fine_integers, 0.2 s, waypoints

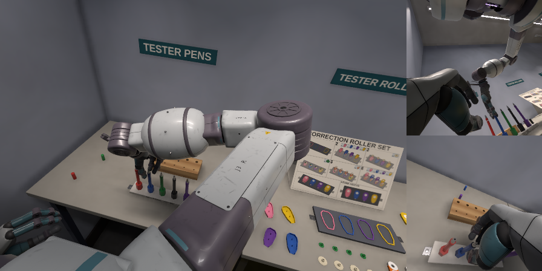R 571 -9 983, -10 4 -99, 93 -34 -11, 23, tips 21 36 154, 34 80 155, 9 80 155. L 293 177 966, 78 -57 -26, -21 15 -96, 30, tips 22 -33 154, 30 -83 155, 6 -84 154. Base. Camera 74 -304 1598, 79 13 -60, 23 -97 8
57075,-931,98263,-24986,-17521,908,2295,2054,3636,15351,3392,7971,15491,929,7972,15464,29271,17713,96608,-9701,19050,-14598,2964,2164,-3318,15367,2965,-8291,15452,603,-8353,15437,0,0,0

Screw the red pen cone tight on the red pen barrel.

57073,-938,99963,-24684,-17960,931,2526,2135,3529,15352,3359,8018,15455,929,8105,15471,29261,17702,96613,-9699,19050,-14598,2981,2178,-3318,15372,2962,-8318,15425,556,-8349,15442,0,-12,-1
